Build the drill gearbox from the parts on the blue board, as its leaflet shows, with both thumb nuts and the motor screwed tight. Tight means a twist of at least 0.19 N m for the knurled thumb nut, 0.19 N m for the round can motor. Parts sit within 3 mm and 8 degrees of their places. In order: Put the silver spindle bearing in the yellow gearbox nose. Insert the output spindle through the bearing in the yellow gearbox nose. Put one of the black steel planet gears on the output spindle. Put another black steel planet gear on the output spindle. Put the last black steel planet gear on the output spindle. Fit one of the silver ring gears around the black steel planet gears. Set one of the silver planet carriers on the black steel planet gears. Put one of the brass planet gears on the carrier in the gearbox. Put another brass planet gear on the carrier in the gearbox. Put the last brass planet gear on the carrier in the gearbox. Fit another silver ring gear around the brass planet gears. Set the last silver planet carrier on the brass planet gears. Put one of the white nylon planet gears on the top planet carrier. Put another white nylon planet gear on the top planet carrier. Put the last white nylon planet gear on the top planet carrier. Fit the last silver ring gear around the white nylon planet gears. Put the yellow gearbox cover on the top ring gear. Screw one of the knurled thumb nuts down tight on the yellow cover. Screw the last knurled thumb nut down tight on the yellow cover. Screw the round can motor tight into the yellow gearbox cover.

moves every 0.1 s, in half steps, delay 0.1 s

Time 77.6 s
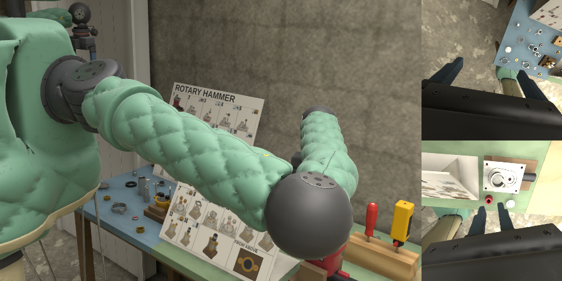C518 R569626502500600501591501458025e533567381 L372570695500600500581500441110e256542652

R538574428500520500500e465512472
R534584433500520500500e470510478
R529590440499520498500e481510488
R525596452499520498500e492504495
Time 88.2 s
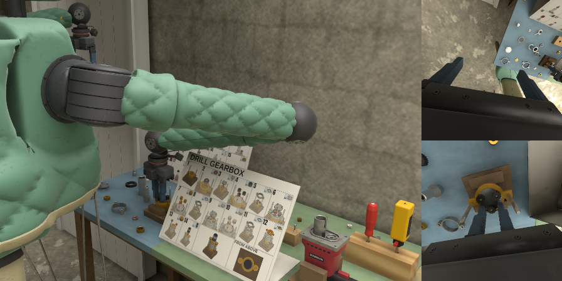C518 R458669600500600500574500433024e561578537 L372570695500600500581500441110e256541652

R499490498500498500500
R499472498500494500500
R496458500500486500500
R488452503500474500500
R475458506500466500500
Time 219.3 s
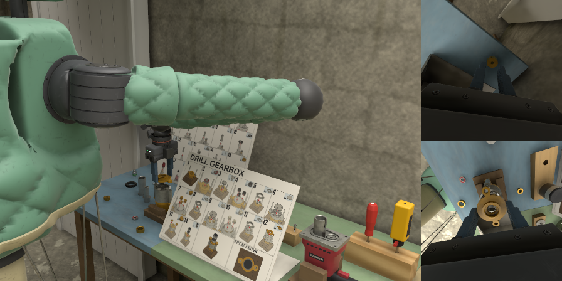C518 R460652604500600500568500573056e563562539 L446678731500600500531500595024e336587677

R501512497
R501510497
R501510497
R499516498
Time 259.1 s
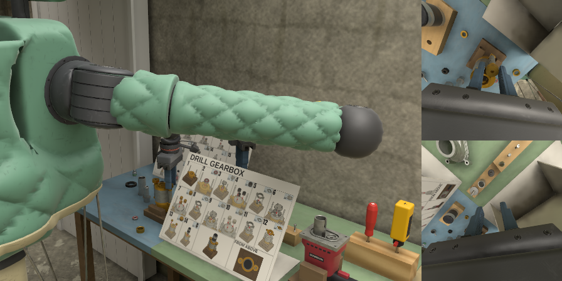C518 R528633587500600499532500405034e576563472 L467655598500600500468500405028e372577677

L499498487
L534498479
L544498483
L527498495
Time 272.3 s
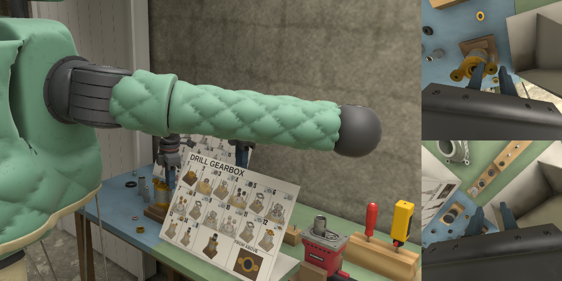C518 R528633587500600499532499405034e576563472 L468655597500600500540500408030e370585675

hold
L497496499500508500470
L497498499500536500500
L497498499500568500500
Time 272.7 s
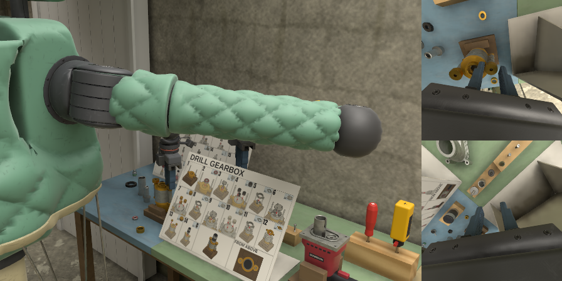C518 R528633587500600499531499405034e576563472 L468655597500600500541500409030e370585675

L497498499500586500500
L499498498500592500500
L499496498500592500500
L497496499500584500500
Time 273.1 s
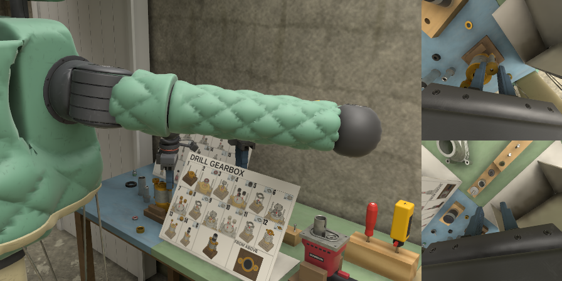C518 R528633587500600499532499405034e576563472 L468656598500600500487500401024e372578676

L497496499500556500500
L497496499500524500500
hold
hold
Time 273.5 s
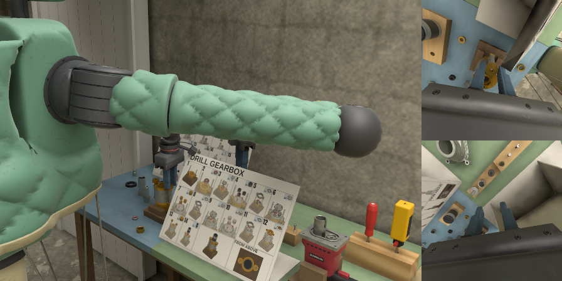C518 R528633587500600499532499405034e576563472 L468656597500600500449500414024e374574677

L497496499500500500510
L497496499500500500506
hold
hold
L497498499500494500500
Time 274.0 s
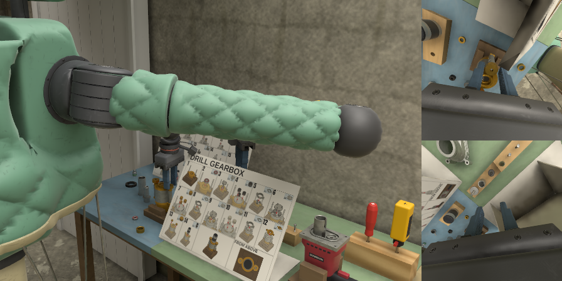C518 R528633587500600499532499405034e576563472 L468655597500600500449500414030e374574677

L497498499500464500500
L497498499500432500500
L497498499500414500500
L497498499500410500500
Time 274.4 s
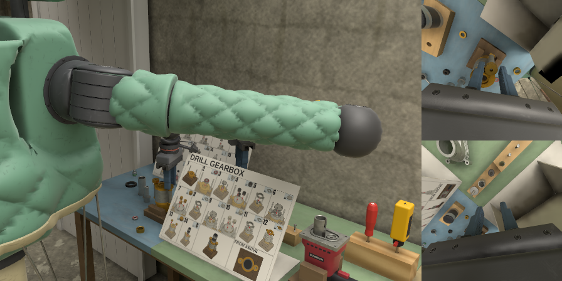C518 R528633587500600499532499405034e576563472 L468655597499600500470500404030e373576676

L497498499500408500500
L497498499502414499500
L497498499502446499500
L497498499500480500500
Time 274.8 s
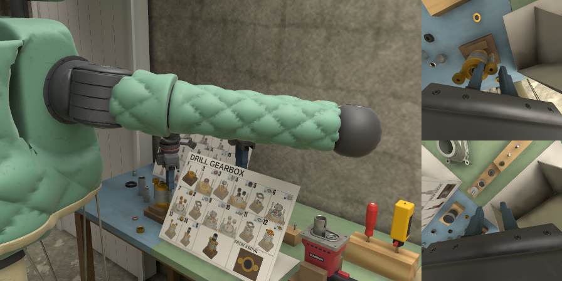C518 R528633587500600499532499405034e576563472 L468655597500600500533500406030e371584675

hold
hold
L497496499501536497470
L497496499499572498500
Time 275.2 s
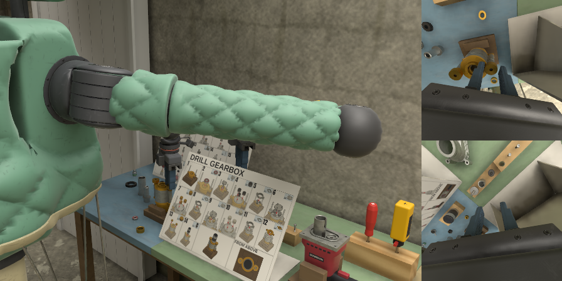C518 R528633587500600499531499405034e576563472 L468655597499600500542500409030e370585675

L497496499500590500500
L499496498500590500500
L499496498500590500500
L497496499500586500500
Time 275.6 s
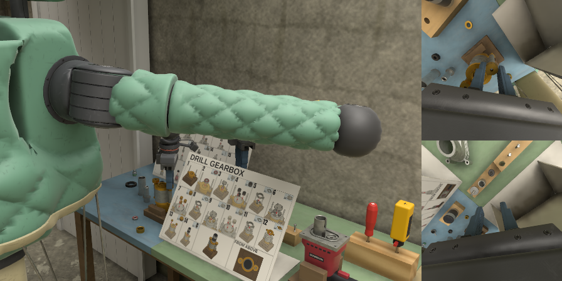C518 R528633587500600499532499405034e576563472 L468655598500600500488500401024e372578676

L497496499500556500500
L497496499500524500500
hold
hold
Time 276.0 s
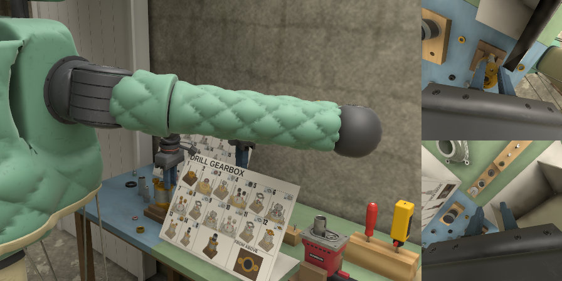C518 R528633587500600499532499405034e576563472 L468655597499600500449500414024e374574677

L497496499502500499510
L497496499502500499506
hold
hold
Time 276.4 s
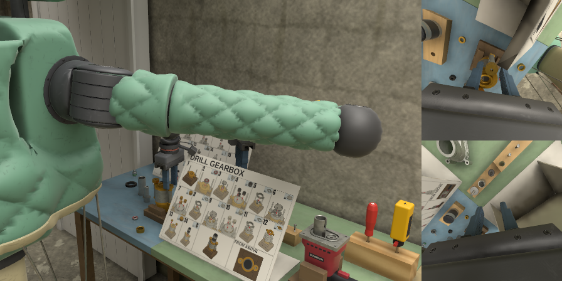C518 R528633587500600499532499405034e576563472 L468655597500600500449500414034e374573677

L497498499500494500500
L497498499500464500500
L497498499499432498500
L497498499499414498500
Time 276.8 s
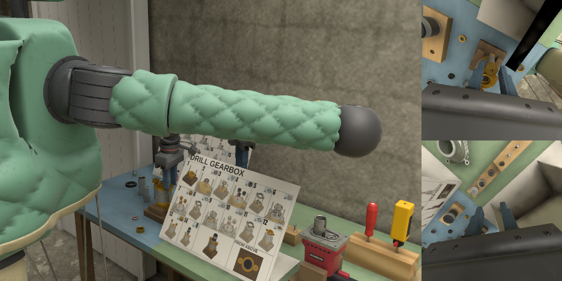C518 R528633587500600499532499405034e576563472 L468655597500600500457500410030e374574677

L497498499500410500500
L497498499500408500500
L497498499500416500500
L497498499500446500500
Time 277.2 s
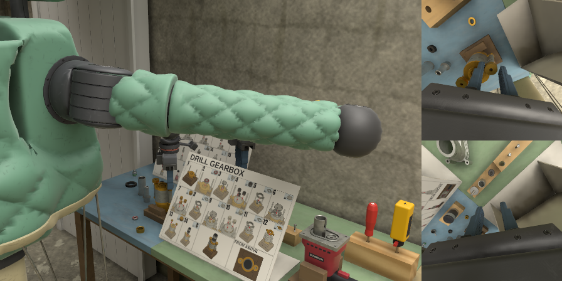C518 R528633587500600499532499405034e576563472 L468655597500600500519500402030e371582676

L497498499500478500500
hold
L497498499
L497496499500506500470
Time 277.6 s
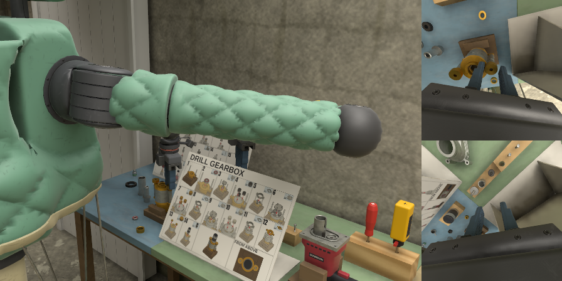C518 R528633587500600499532499405034e576563472 L468655597500600500542500409030e370585675

L497498499500536500500
L497498499500570500500
L497498499500588500500
L499496498499592498500
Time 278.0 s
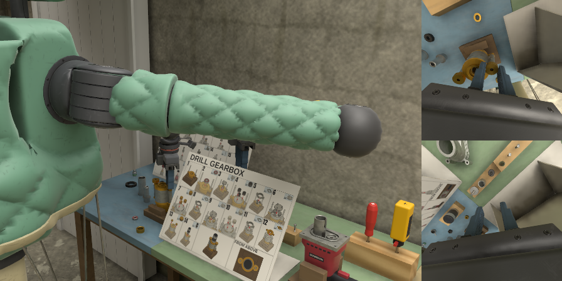C518 R528633587500600499532499405034e576563472 L467655598499600500520500402024e371582676

L499496498500590500500
L499496498500584500500
L497496499500556500500
L497496499499524498500
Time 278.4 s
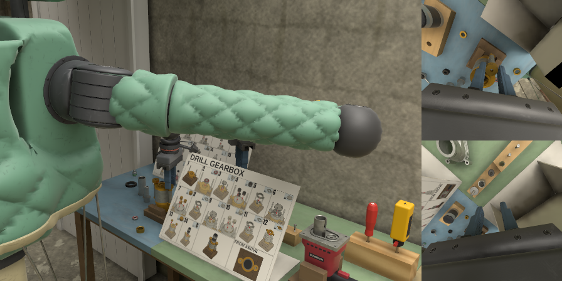C518 R528633587500600499531499405034e576563472 L468656597499600500458500409025e374575677

hold
hold
L496496500500500500510
L497496499500500500506
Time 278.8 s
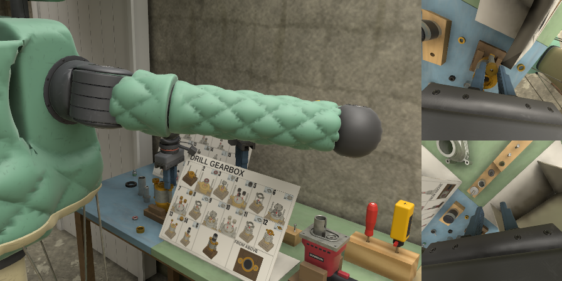C518 R528633587500600499532499405034e576563472 L468655597500600499449500414024e374574677

hold
L497498499
L497498499503494501500
L497498499502464499500
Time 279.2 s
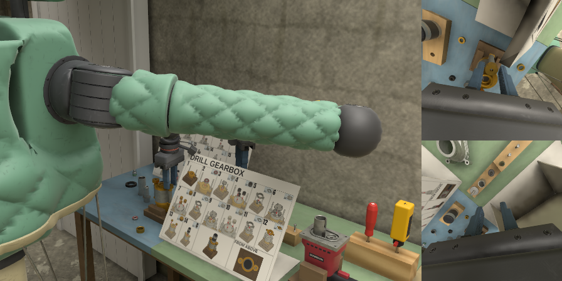C518 R528633587500600499532499405034e576563472 L468655597500600499449499414030e374574677

L497498499500432500500
L497498499500416500500
L497496499500410500500
L497498499500408500500
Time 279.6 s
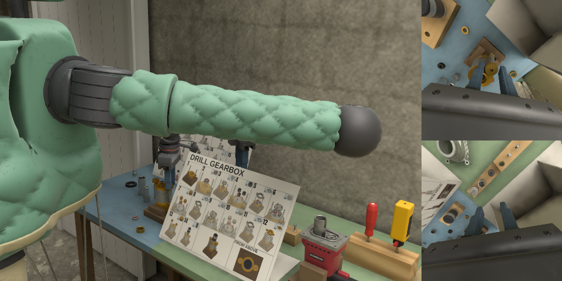C518 R528633587500600499531499405034e576563472 L468655598500600500486500401030e372578676

L497498499500414500500
L497498499500444500500
hold
hold
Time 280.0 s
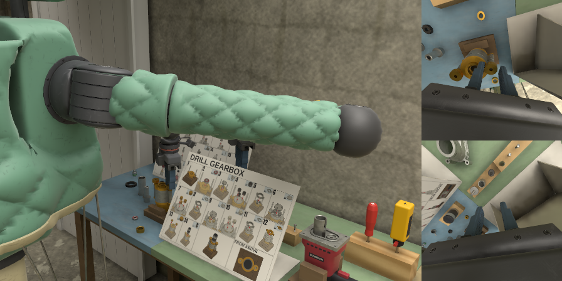C518 R528633587500600499532499405034e576563472 L468655597500600500541500409030e370585675

hold
L497498499500536500470
L497498499500572500500
L497498499499588498500
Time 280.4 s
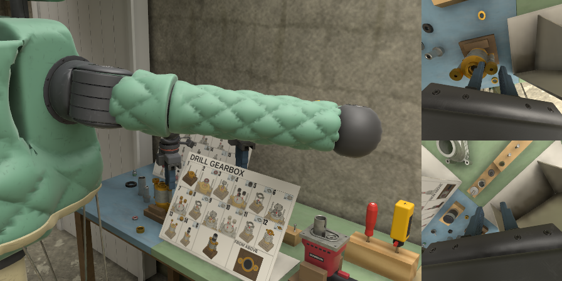C518 R528633587500600499531499405034e576563472 L468655597500600500534500406030e370584675

L499496498499590498500
L497498499500590500500
L497496499500584500500
L497498499500552500500
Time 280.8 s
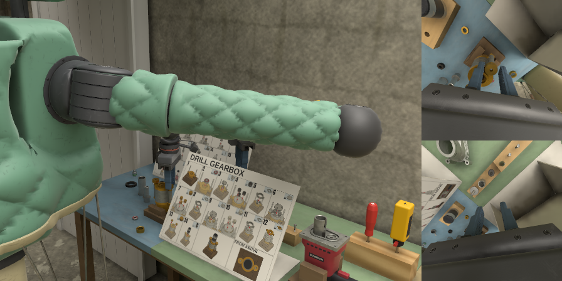C518 R528633587500600499531499405034e576563472 L468655597500600500470500405030e373576677

L497496499500522500500
L497496499
hold
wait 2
R497498499500500500524 L497496499502500499510
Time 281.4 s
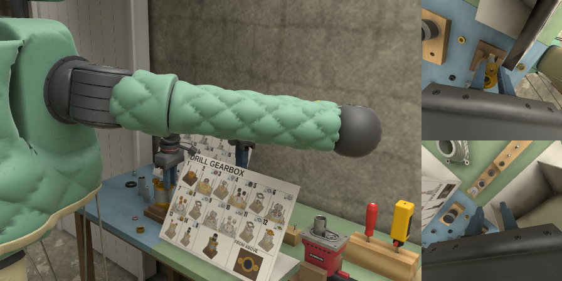C518 R528633587500600499532499405034e576563472 L468656597500600500449500414024e374574677

hold
hold
R497496499
hold
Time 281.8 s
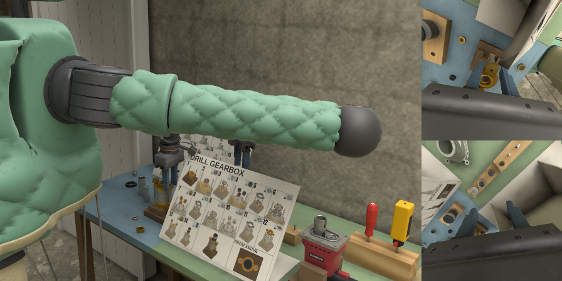C518 R528633587500600499532499405058e576563472 L468655597500600500449500414034e374573677

hold
L496486500500498500500
L492462502500494500500
R491502508500494500500 L476448519499484498500
R477510523500486500500 L450450542499472498500
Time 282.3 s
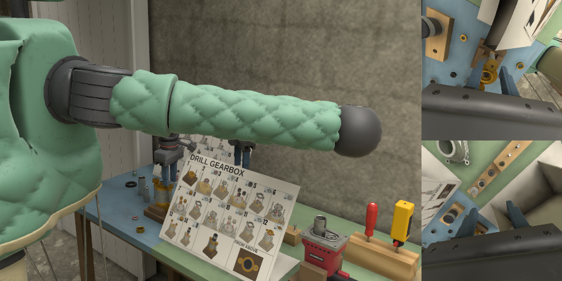C518 R528633587500600499532499405058e576563472 L467651598500600500451500413034e373572677

R463518539500476500500 L426462563500464500500
R454524551502468499500e497518576 L415474572500460500500
R451528555502464499500e496514582 L413482573498460501500
R452530557500462500500e491522587 L413484573500460500500
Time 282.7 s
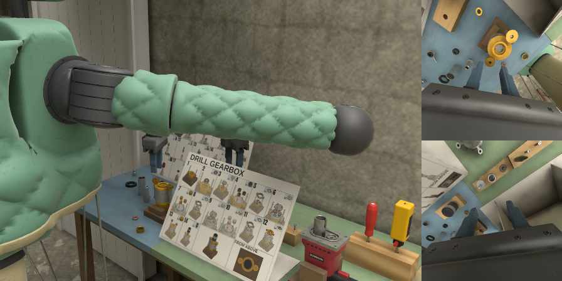C518 R521638596500600500549500413058e576566482 L452644611501600500476500403034e354567681

R453530554500464500500e488528584 L416486569501462502500
R451530555500464500500e486526585 L417484571501462502500
R451530555502464499500e483522587 L415484572500462500500
R452526557502464499500e482520583 L415484572500462500500
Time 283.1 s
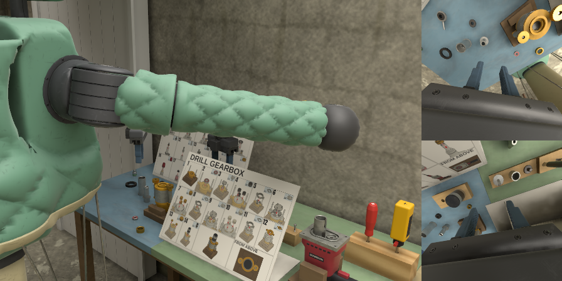C518 R512645607500600499570500428058e574570498 L435641626500600500503500400034e328564681

R452528557500464500500e477522586 L415486572500462500500
R451528555500464500500e475524583 L415486572500462500500
R453528554500464500500e473524579 L424492564501464502500
R454530556502464499500e472522578 L441504549501470502500
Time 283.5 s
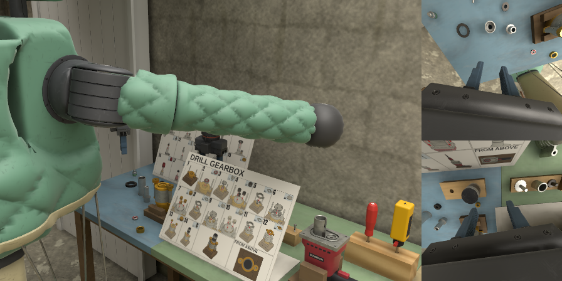C518 R502651619500600499586499449058e571573514 L418639641501600500530500405034e302561676

R461532547502466499500e472520570 L464512529500480500500
R473534533501472502500e477520551 L484508512500490500500
R486528515501482502500
R495512503
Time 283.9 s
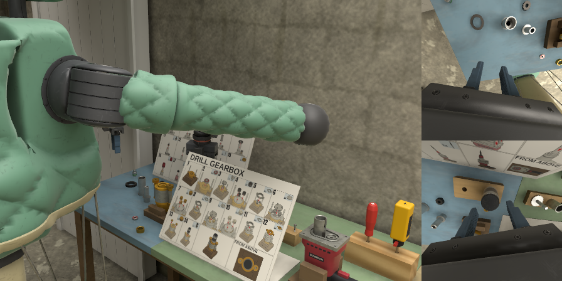C518 R495659628500600499595500469058e566577527 L411641647500600500542499409034e290560672

R499500498502498499500
hold
hold
hold
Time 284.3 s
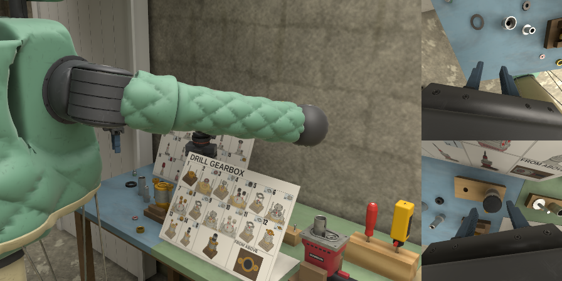C518 R494659629500600500596500471058e565577528 L411641647500600500542500409034e290560672

hold
R504500495 L505496497
hold
hold
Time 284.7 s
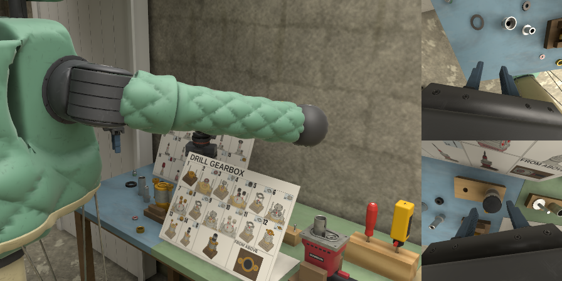C518 R494660629500600500596499471058e565577528 L412641647500600500542500409034e290560672

R501496497 L501498497
hold
R501500497
R501520497
R501540497
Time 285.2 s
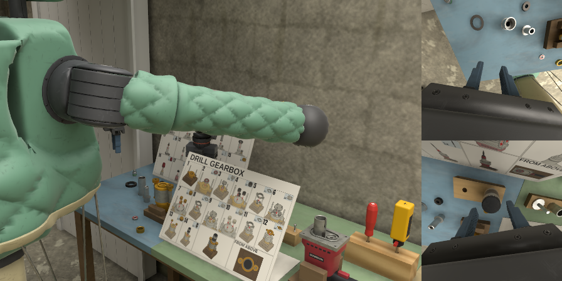C518 R495660629500600500596500471058e565578527 L412641647500600500542500409034e291560673

R500546496
R501536497
R498520497
hold
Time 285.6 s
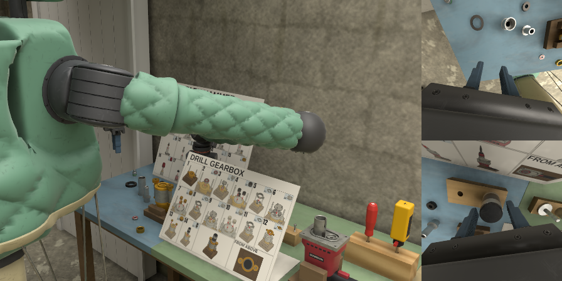C518 R495669629500600500596500471058e564582528 L412641647500600500542500409034e291560673

hold
hold
R502496499500500500460
R502498499500500500460
R501498497500500500460
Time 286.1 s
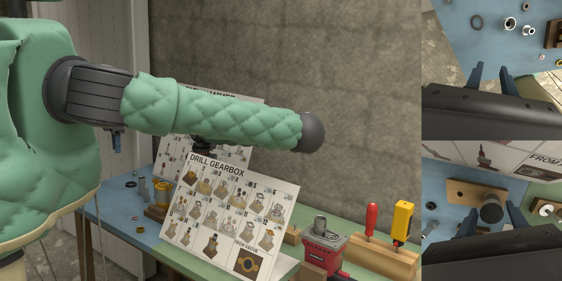C518 R494669629500600500596499471058e564583528 L412641647500600500542500409034e291560673

R501498497500500500460
R501498497500500500490
R501498497500500500490
R501486497500500500490
R501462497e501484506
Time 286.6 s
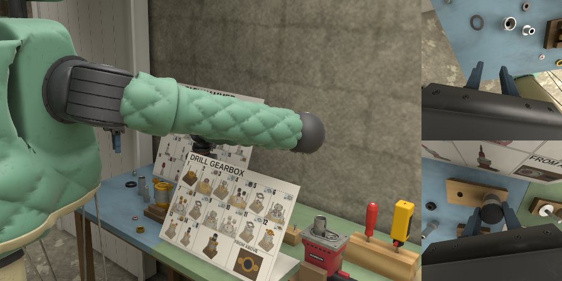C518 R494669629501600500596499471041e564583528 L412641647500600500542500409034e291560673

R494436494501494502500e506468506
R485414486501480502500
R467410473500468500500
R450420460500462500500
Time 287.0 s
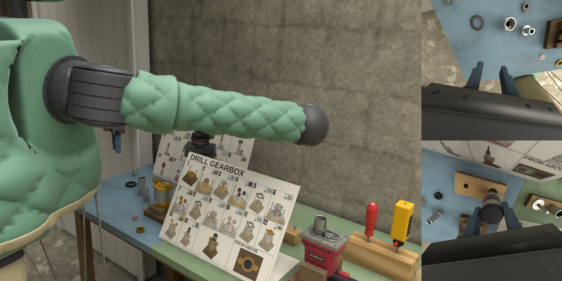C518 R493657627500600500598500480041e565577527 L412641647500600500542500409034e291560673

R436434452500460500500
R432442450500460500500e498476515
R431442448500460500500e497472518
R431444448500460500500e495474522
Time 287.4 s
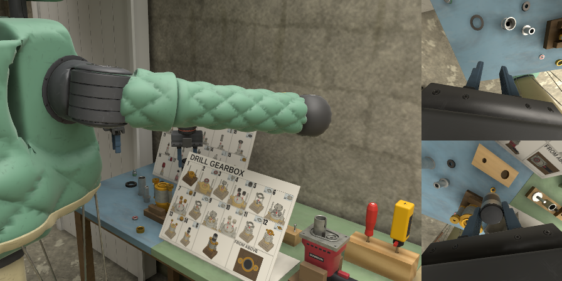C518 R480644618501600500600499508041e566570528 L412641647500600500542500409034e291560673

R430446446498460501500e495480522
R429446444498458501500e492480526
R437466449500462500500e489486528
R452504463500470500500
